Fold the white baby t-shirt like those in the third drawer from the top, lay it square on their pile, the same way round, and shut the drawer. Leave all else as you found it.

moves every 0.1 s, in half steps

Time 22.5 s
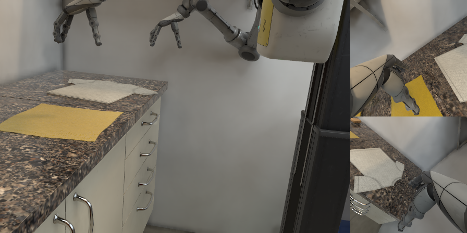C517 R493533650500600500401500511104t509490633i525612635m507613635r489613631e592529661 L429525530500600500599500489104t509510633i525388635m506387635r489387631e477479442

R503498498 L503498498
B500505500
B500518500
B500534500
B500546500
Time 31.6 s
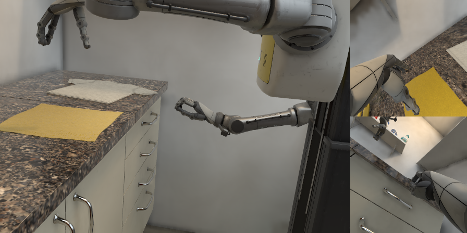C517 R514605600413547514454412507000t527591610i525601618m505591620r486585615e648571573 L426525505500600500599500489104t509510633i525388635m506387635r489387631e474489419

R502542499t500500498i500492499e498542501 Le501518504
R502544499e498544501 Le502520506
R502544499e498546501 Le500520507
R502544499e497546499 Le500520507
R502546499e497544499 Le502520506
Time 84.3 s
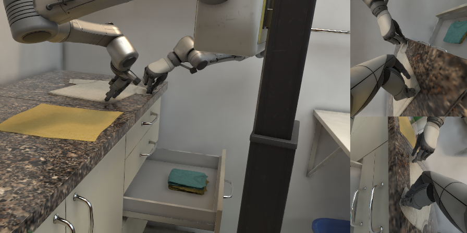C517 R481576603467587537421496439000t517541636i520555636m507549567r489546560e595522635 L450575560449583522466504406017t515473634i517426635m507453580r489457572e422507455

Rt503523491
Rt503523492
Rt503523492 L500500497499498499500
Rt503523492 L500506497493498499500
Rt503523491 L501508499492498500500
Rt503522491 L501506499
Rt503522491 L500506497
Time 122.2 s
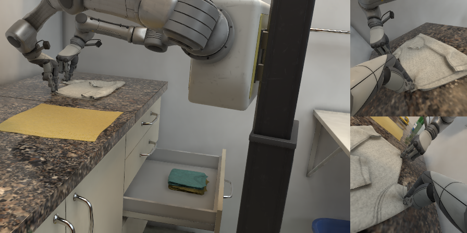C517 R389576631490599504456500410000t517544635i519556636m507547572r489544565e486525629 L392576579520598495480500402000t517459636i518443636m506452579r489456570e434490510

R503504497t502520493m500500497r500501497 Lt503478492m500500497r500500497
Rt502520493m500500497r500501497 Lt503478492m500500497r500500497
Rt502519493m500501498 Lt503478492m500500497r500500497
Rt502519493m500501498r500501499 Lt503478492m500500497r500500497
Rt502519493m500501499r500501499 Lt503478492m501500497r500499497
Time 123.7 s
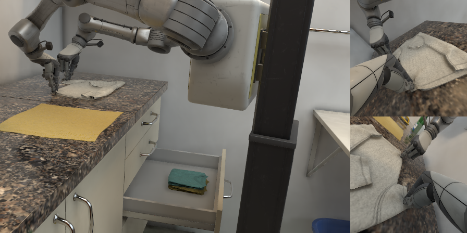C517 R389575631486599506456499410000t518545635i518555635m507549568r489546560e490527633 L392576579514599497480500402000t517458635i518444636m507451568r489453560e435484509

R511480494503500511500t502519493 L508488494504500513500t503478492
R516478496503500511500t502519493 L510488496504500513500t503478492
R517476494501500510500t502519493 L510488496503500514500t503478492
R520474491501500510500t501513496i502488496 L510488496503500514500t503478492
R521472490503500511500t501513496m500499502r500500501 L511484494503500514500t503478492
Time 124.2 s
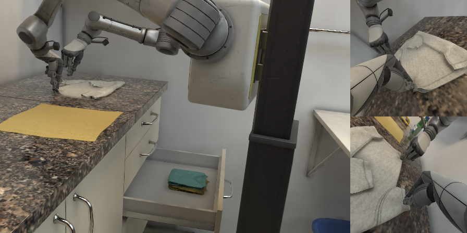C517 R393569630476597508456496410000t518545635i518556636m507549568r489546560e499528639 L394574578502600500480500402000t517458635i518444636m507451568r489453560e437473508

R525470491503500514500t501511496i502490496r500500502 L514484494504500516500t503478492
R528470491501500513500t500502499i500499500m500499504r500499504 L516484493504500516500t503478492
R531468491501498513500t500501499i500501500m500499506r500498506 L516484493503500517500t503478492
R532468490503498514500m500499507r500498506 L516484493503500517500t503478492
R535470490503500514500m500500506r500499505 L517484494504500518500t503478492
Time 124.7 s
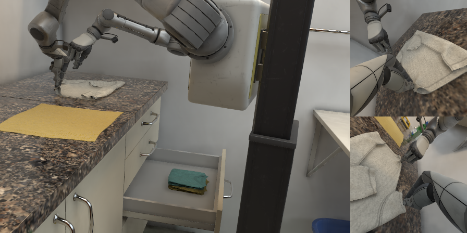C517 R399561628464593510457493410000t517542635i518555635m507547575r489544566e511529646 L397570578487599503480500402000t517458635i518444636m507451568r489453560e441463506

R537470489501500513500m500500505r500499504 L518486493504500518500t503478492
R538474487501500513500e548496520 L518486493504500518500t503478492
R541480487503500514500r500500502e550498518 L521490493503500517500t503478492
R544484487503500514500m500500501r500500501 L521492493503502517500t503478492
R544488487503500514500 L521494493504502518500t503478492
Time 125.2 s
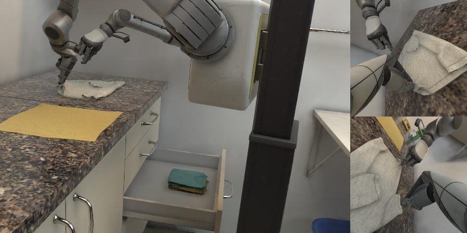C517 R409555626453587513458490410000t517542635i518554635m507547579r489544571e526529652 L401567577470595506480500402000t517458635i518444636m507451568r489453560e444455503

R542496489503500514500i500502501 L521496493504500518500t503478492
R541502487503498514500 L521500493504500518500t503478492
R541508487503498514500 L520504491504500518500t503478492
R541514487503500514500t501506498i500497499m500500499r500500499 L518506493506500517500t503478492
R540518489504500513500t501507498i500496498m500500497r500501497 L520508494506500517500t503478492e472520475
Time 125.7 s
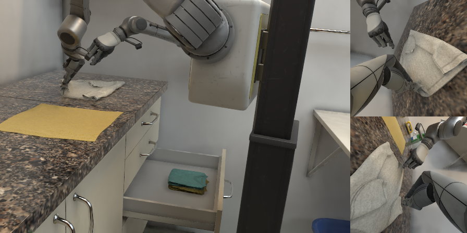C517 R420556624441580515459487410000t517543635i518556636m507547580r489543571e542532655 L405567576455589510480500402000t517458635i518444636m507451568r489453560e441453497

R537522489504500513500r500500497 L518508493503500517500t503478492e467526473
R534524489503500514500t501503499i501500500m500500497r500500497 L517510491503500517500t503478492e466532475
R531524489503500514500t500502499i500502500m499500500r500500501 L516512493504500516500t503478492e466536477
R530526490503498511500m500500502r500500502 L514512494504500516500t503478492e469538480
R525526491503498511500r500500503 L513510496504500516500t503478492e472540483
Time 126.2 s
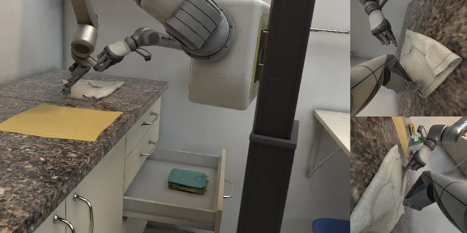C517 R428562622432572517461485409000t517542635i518555635m506547577r489544569e555536654 L409570575442580512480500402000t517458635i518444636m507451568r489453560e432461490

R521524493501500513500t501504499i500501500 L513510496504500516500t503478492e473540485
R518522493503500511500m500500501 L511510494504500516500t503478492e479538490
R518520493503500511500 L510508496504500516500t503478492e483534494
R516518493503500511500 L507508496503500514500t503478492e489530503
R511516494503500511500 L507508496503500514500t503478492e493524507
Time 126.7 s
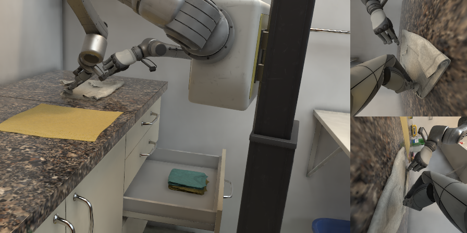C517 R433568621425564518463483409000t517542635i519554635m507547579r489544571e564542652 L411572574431571514480500402000t517458635i518444636m507451568r489453560e427469487

R510514496503500508500t501503499 L506508497504500513500t503478492
R507512496503500508500i500502500 L506506497503500511500t503478492
R504512496503500508500 L506504497501500510500t503478492
R504512496501500507500t501504499 L504504499501500510500t503478492
R503508497500500506500i500501500 L503504497503500508500t503478492
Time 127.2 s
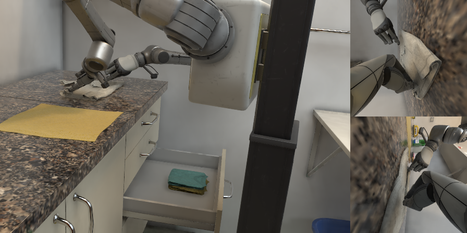C517 R434572620420557519465482408000t517541635i519554635m507547579r489544571e568546649 L412574574424563516480500402000t517458635i518444636m507451568r489453560e426473488

Lt503478492
R501498496501500501500 Lt503478492
Ri500502500 Lt503478492
R501498499 Lt503478492
R501498499t501503499 Lt503478492
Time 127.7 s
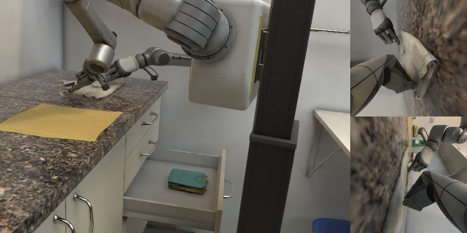C517 R434572620419556519465481408000t517542635i519554635m507547579r489544571e568547649 L412574574423562516480501402000t517458635i518444636m507451568r489453560e426474488

Lt503478492
Lt503478492
Lt503478492
Rt501504499m500500499r500500499 Lt503478492
Lt503478492
Lt503478492
Lt503478492
Lt503478492
Lt503478492
Lt503478492
Rt501503499 Lt503478492
Lt503478492
Lt503478492
Lt503478492
Lt503478492
Lt503478492
Rm500500499r500500499 Lt503478492
Lt503478492
Lt503478492
Lt503478492
Lt503478492
Ri500502500 Lt503478492
Ri500502500 Lt503478492
Ri500502500 Lt503478492
Ri500502500 Lt503478492
Lt503478492
Lt503478492
Lt503478492
Lt503478492
Lt503478492
Lt503478492
Lt503478492
Lt503478492
Lt503478492
Lt503478492
Rt501503498 Lt503478492
Lt503478492
R500496497t500501499i500504501 Lt503478492
R497494497500500497500t499492500i499514502m500500501r500500501 Lt503478492
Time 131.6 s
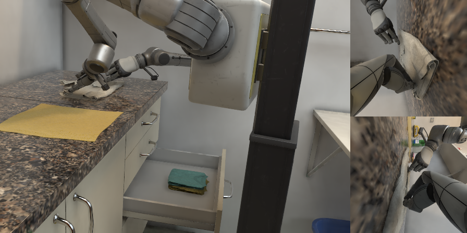C517 R434572620419556519465481408000t517541634i519554635m507547577r489544569e568547649 L412574574423562516480501402000t517458635i518444636m507451568r489453560e426474489

R492490497501496493500t497482500i498524502m500500502r500500502 Lt503478492
R484484499503494489500t497480500i498522501m500500503 Lt503478492
R480480500504492484500i498520499r500500502 Lt503478492
R476476501503492480500t499494500i499509498 Lt503478492
R473476502504490479500t500499500i499504499 Lt503478492
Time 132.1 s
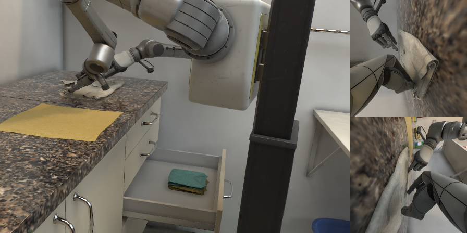C517 R430569621425564517468487406027t514521634i517582637m507547580r489544571e559538653 L411574574423562516480501402000t517458635i518444636m507451568r489453560e426474489

R472478500504490479500t500501500i499499499 Lt503478492
R470480502504490479500 Lt503478492
R469482500504490479500t500501500 Lt503478492
R467484502504490479500i500499500 Lt503478492
R466488500504490479500t500501500 Lt503478492
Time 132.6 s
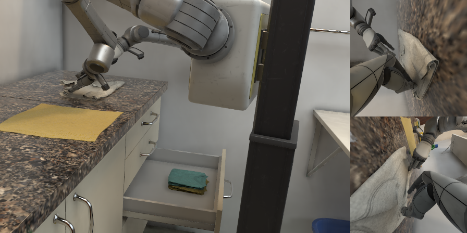C517 R422566622438577513476497403026t514522634i516581636m507547580r489544572e543531655 L412574574423562516480501402000t517458635i518444636m507451568r489453560e426474489

R465490502501494479500 Lt503478492
R465494502499496479500 Lt503478492
R463494503497498477500 Lt503478492
R462496504496500476500 Lt503478492
R460496503494502477500 Lt503478492
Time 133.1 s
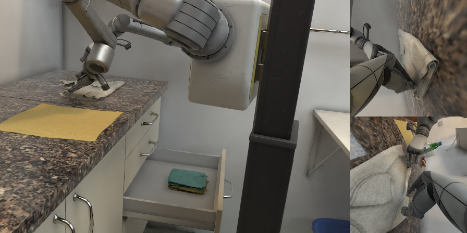C517 R412565623454589509479500402025t514522634i516580636m507547580r489544572e524528651 L412574574423562516480501402000t517458635i518444636m507451568r489453560e426474489

R459498502496502479500 Lt503478492
R458500503497500477500 Lt503478492
R456500504497500477500 Lt503478492
R455502503496500479500 Lt503478492
R455504503496500479500 Lt503478492
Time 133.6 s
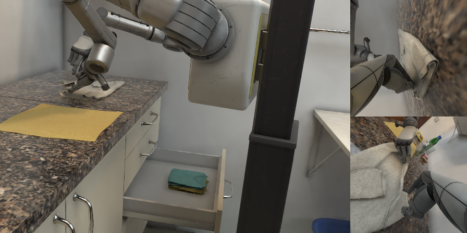C517 R401566624474596505479499402025t514522634i516580636m507547580r489544572e503525643 L411574574423562516480501402000t517458635i518444636m507451568r489453560e426474489

R458506503497500480500 Lt503478492
R460506503499502482500 Lt503478492
R467504502499502484500 Lt503478492
R480502500499500490500 Lt503478492
R493502499501500496500 Lt503478492
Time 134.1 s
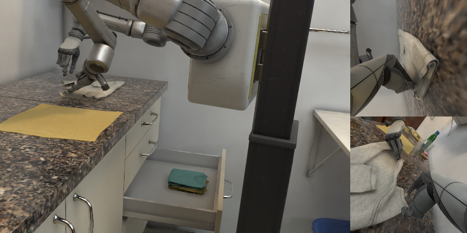C517 R392568625489599501479499402025t514522634i516580636m507547580r489544572e483519629 L411574574423562516480501402000t517458635i518444636m507451568r489453560e426474489

R499500499 Lt503478492
Lt503478492
Lt503478492
Lt503478492
Lt503478492
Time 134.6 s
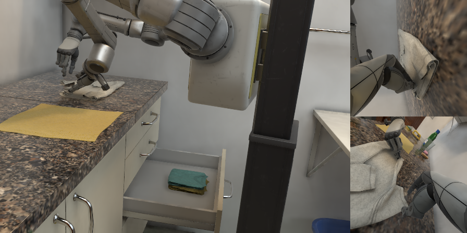C517 R391569625490599502479500402025t514522634i516580636m507547580r489544572e482519628 L411574574423562516480501402000t517458635i518444636m507451568r489453560e426474489

Lt503478492
R504496496 Lt503478492
R504498496 Lt503478492
R504502496 Lt503478492
R506508497 Lt503478492
R507512496497500500500 Lt503478492
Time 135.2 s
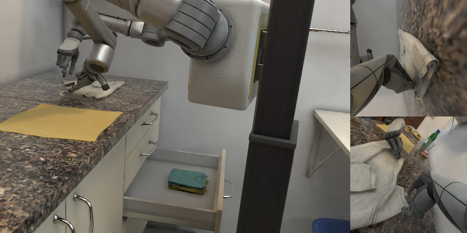C517 R392570625490599502479500402025t514522634i516580636m507547580r489544572e483520628 L411574574423562516480501402000t517458635i518444636m507451568r489453560e426474489

R508514497 Lt503478492
R508514497 Lt503478492
R508514497499500501500 Lt503478492
R507512496 Lt503478492
R507510496 Lt503478492
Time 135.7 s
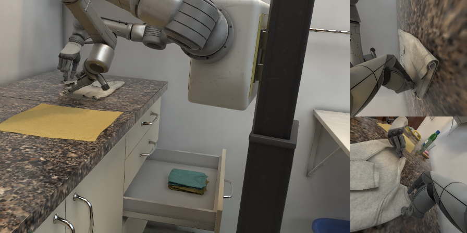C517 R393574625489599500479498402025t514522634i516580636m507547580r489544572e484523629 L412574574423562516480501402000t517458635i518444636m507451568r489453560e426474489

R507506496 Lt503478492
Lt503478492
Lt503478492
Lt503478492
Lt503478492
Lt503478492
R503500497 Lt503478492
R503502497 Lt503478492
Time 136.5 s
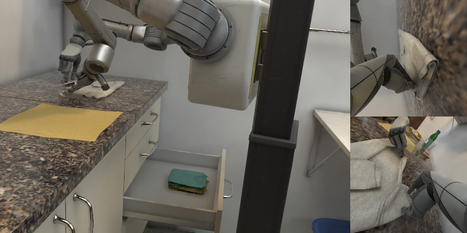C517 R393575625489599500479498402025t514522634i516580636m507547580r489544572e485523629 L411574574423562516480501402000t517458635i518444636m507451568r489453560e426474489

R501502496 Lt503478492
R501502496 Lt503478492
R503504497t500502500i500497499m500500499 Lt503478492
R503504497t501506499i501492498m500500497r500500497 Lt503478492
R503504497t501506499m500500496 Lt503478492
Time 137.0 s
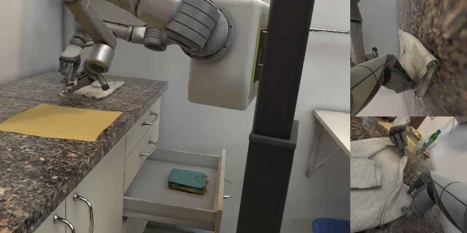C517 R393576625489599500479498402022t514524634i516577635m507547579r489544571e485524629 L412574574423562516480501402000t517458635i518444636m507451568r489453560e426474489

R503506497i501494499r500500497 Lt503478492
Rt500502500i500498500m500500497r500500497 Lt503478492
R503504494t499500501i499500501m500500497r500500497 Lt503478492
R503504494497500500500i499502501r500501497 Lt503478492
Rr500501499 Lt503478492
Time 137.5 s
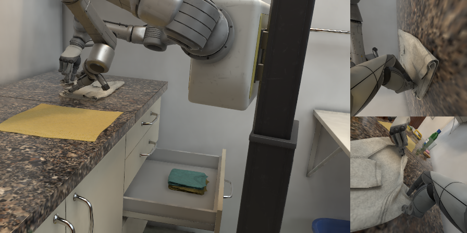C517 R393577625489599500479498402017t515526634i517573635m507547574r489544566e485524629 L412574574423562516480501402000t517458635i518444636m507451568r489453560e426474489

Ri500501500m500500501r500500501 Lt503478492
Rm500500502r500500502 Lt503478492
Rm500500503r500499502 Lt503478492
Rr500500502 Lt503478492
Rt500501500i500499500m500500502r500500502 Lt503478492
Rt501508499i501492499r500500501 Lt503478492
R503504497t501516496i502485496m500501498r500500498 Lt503478492
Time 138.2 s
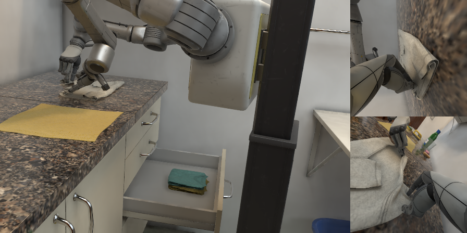C517 R393577625489599500479498402013t515529634i517570634m507546577r489544569e485524629 L412574574423562516480501402000t517458635i518444636m507451568r489453560e426474489

Rt502522494i503480494m500500497r500500497 Lt503478492
Rt501518495i502484495m500500497r500500497 Lt503478492
R503500494500500500500t500511497i501490497m500500497r500500497 Lt503478492
R504502496t500510497m500500497r500501497 Lt503478492
Rt500512496i501490496m500500497r500501497 Lt503478492
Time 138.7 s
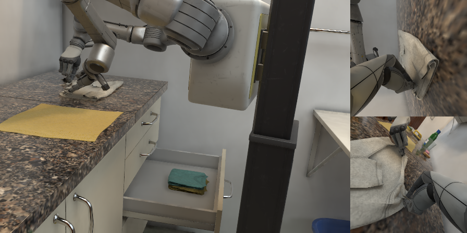C517 R393577625489599500479497402000t517541631i518559632m507547572r489545564e485524629 L412574574423562516480501402000t517458635i518444636m507451568r489453560e426474489

R503504497t500512496i501489496m500500497r500501497 Lt503478492
Rt500512496i502488496m500500497 Lt503478492
Rt500513496m500501498r500501498 Lt503478492
Rt500514495i502487495m500501498 Lt503478492
Rt501515495r500501499 Lt503478492
Rt501515495i503486495m500501499 Lt503478492
R503500497500500503500t501515495 Lt503478492
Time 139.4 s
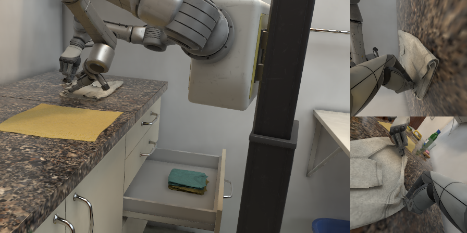C517 R393577625489599500479497402000t517541632i518558633m507548568r489546560e485524629 L412574574423562516480501402000t517458635i518444636m507451568r489453560e426474489

R504498499501500504500t501515494 Lt503478492
R506494497501500507500t501516494i501484493 Lt503478492
R508488497501500507500t501516494 Lt503478492
R508484497503500508500t501517494 Lt503478492
R510480496501500510500t501517494 Lt503478492
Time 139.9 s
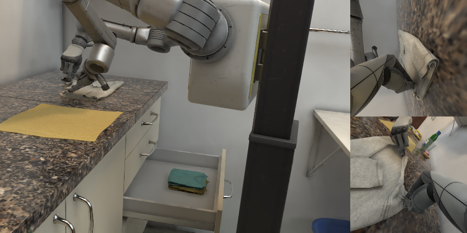C517 R394576625484599501479497402000t517541632i518558633m507549568r489546560e490526633 L411574574423562516480501402000t517458635i518444636m507451568r489453560e426474489

R511480494501500510500t501517494 Lt503478492
R513478496501500510500t501517493 Lt503478492
R516478496501500510500t501517493i503484493 Lt503478492
R518476496503500511500t501517493 Lt503478492
R521472493503500511500t501517493 Lt503478492
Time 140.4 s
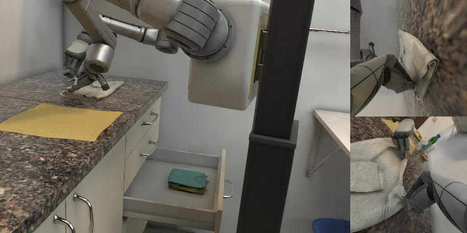C517 R397570624474597503479498402000t517542633i518558633m507549568r489546560e498527639 L411574574423562516480501402000t517458635i518444636m507451568r489453560e426474489

R523470494501500513500t501517493 Lt503478492
R525470494501500513500t501517493 Lt503478492
R527470493501500513500t501517493 Lt503478492
R530470493501500513500t501518493 Lt503478492
R531472494503500511500t501518493 Lt503478492
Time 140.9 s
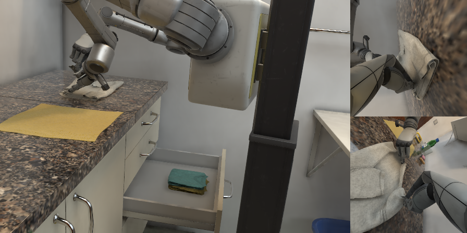C517 R403562623463593505479497402000t517542633i518558633m507549568r489546560e510527646 L411574574423562516480501402000t517458635i518444636m507451568r489453560e426474489

R533474493504498513500t501518493e542494520 Lt503478492
R534476491503498514500t501518493 Lt503478492
R535482493501500513500t501518493 Lt503478492
R537486494501500513500t501518493 Lt503478492
R538494493503500514500t501518493 Lt503478492
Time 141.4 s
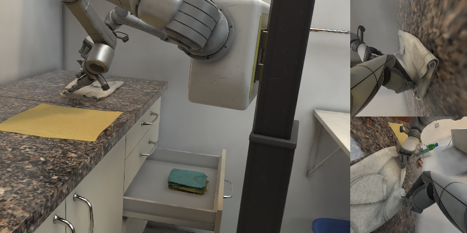C517 R411557623452587508480498402000t517542633i518558633m507549568r489546560e523527652 L412574574423562516480501402000t517458635i518444636m507451568r489453560e426474489

R538498493503500514500t501518493i503483493 Lt503478492
R535504493503500514500t501518493 Lt503478492
R535510493503500514500t501518493 Lt503478492
R533516493501498513500t501519493 Lt503478492
R533518493503498511500t502519493 Lt503478492
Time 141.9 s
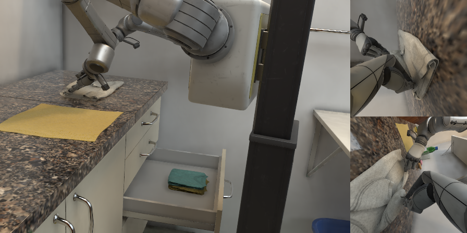C517 R420559621441580510480497402000t517541633i518557634m507549568r489546560e538529655 L412574574423562516480501402000t517458635i518444636m507451568r489453560e426474489

R531518494504500513500t502519493i503483493 Lt503478492
R528522494503500514500t501519493 Lt503478492
R525522494501500513500t501519492 Lt503478492
R523522494503500511500t502520492i503482492 Lt503478492
R520522494503500511500t502520492 Lt503478492
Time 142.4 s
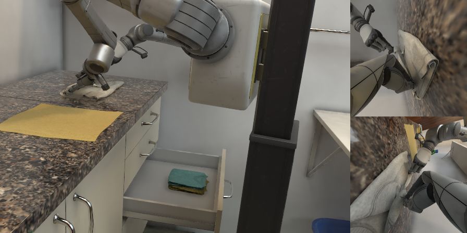C517 R427564621432572512481498402000t517541633i520557634m507549568r489546560e549533655 L412574574423562516480501402000t517458635i518444636m507451568r489453560e426474488

R518520496503500511500t502520492 Lt503478492
R516518496503500511500t502518493i495485493 Lt503478492
R514518494503500511500t502518493 Lt503478492
R511516494501500510500t501517493 Lt503478492
R510514496503500508500t501518493i496482492 Lt503478492
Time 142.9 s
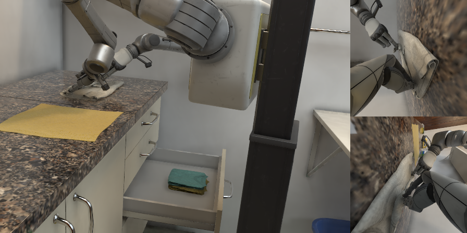C517 R430569620425565513481497402000t518544633i524557635m507549568r489546560e557537654 L412574574423562516480501402000t517458635i518444636m507451568r489453560e426474488

R508512497503500508500t501518493i497481491 Lt503478492
R506512497503500508500t502518493 Lt503478492
R503508497501500507500t502519492 Lt503478492
R503508497501500507500t502520492i500480491 Lt503478492
Rt502520492 Lt503478492
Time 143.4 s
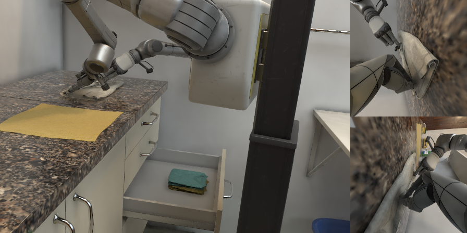C517 R431572620421559514481498402000t517542634i520557635m507549568r489546560e560540653 L412574574423562516480501402000t517458635i518444636m507451568r489453560e426474489

R501500496t502521492 Lt503478492
Rt502522491i504480491 Lt503478492
Rt502522491 Lt503478492
Rt502523491 Lt503478492
Rt502523491 Lt503478492
Rt502523491 Lt503478492
Rt502517493i503485493m500500502r500500501 Lt502483494i503515494m500500501r500501501
Rt499503498i500500498r500498505 Lt500497497i501501498m500501506r500502505
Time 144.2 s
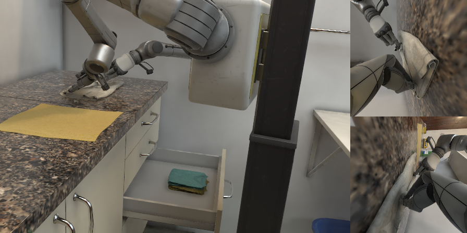C517 R431573620420559514481498402000t517541634i518557635m507549569r489546561e560540652 L412574574423562516480501402000t517458635i518443636m507451568r489454561e426474489

Rt498489500i499514500m500497508r500497508 Lt498510499i498487500m500502509r500504508
Rt498485501i498517501m499499506r500499506 Lt498514499i497482500m500500507r500501507
Rt497484501i498517502r500499506 Lt498515500i498485500m500500503r500501506
Rt499492500i499508500m500500502r500500504 Lt499507500i499493500m499500502r500500504
Rt500498500i500502500m500500502 Li500500499m499500502
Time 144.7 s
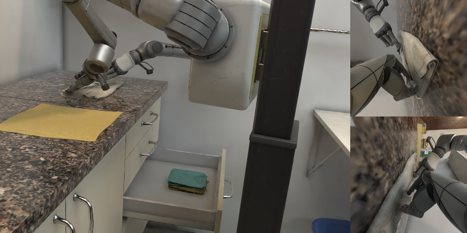C517 R431573620420559514481498402019t514526634i516575635m507547576r489544571e560540652 L412574574423562516480501402016t515472634i516426636m507453577r489457571e426474489

Rm500500502 Li500501500m500500502
Rm500500502 Lm500500502
Rm500500502
Rm500500502 Lm500500502
Rm500500502 Lm500500501
Rm500500502
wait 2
R503494497 L503494497
R504488499500500497500 L504488496500500497500
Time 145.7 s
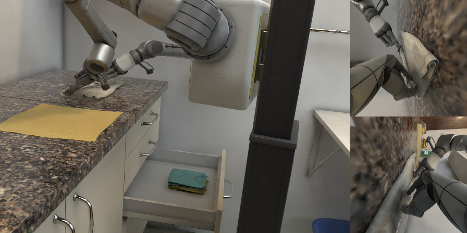C517 R431572620420559514481498402018t515526634i517575635m507547580r489544571e561540652 L412574574423562516480501402016t515472634i516427636m507453580r489457571e426474488

R507474496499500493500 L507478496499500493500
R508462494497500489500 L510468496499500487500
R507462496497500486500 L507466496496500484500
R506468497497500483500 L503472497496500482500
R500476497497500480500 L499478499496500479500
